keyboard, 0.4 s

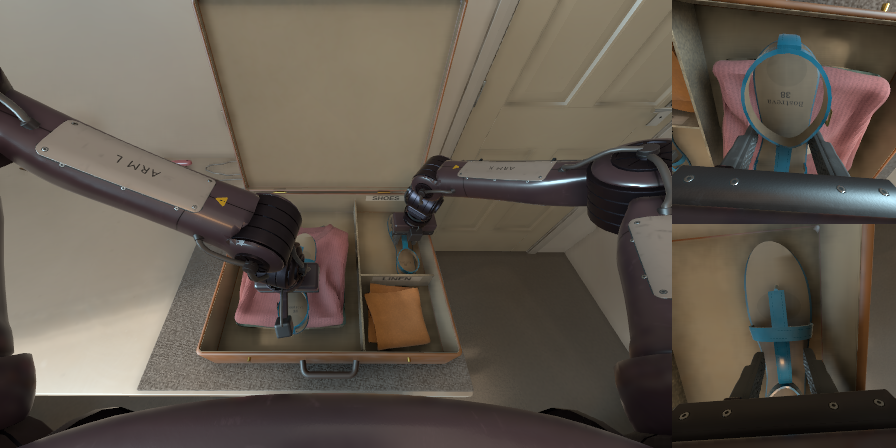R 209 639 437, 0 99 10, 100 0 0, 44. L -87 522 233, 0 97 24, -100 0 0, 58. Base. Head 0 52. Camera 689, 0 79 62, 100 0 0

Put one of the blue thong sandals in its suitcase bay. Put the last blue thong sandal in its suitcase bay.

R> a1 r39 L> d7 r1 w7 x7
